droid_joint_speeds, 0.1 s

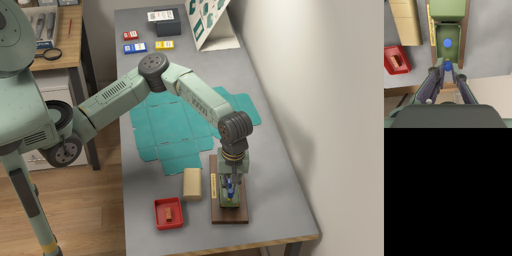R joints -13 105 83 97 74 95 32, 629 -312 110, -1 0 -100, 88 -47 0, 16. Torso joints 601. Base. Camera 145 -1025 1183, 33 64 -69, 88 -47 -2

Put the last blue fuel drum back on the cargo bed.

[-0.02, -0.01, 0.01, 0.01, 0.01, -0.01, 0.01, 0.90, -0.001, 0.000, 0.000, 0.00]
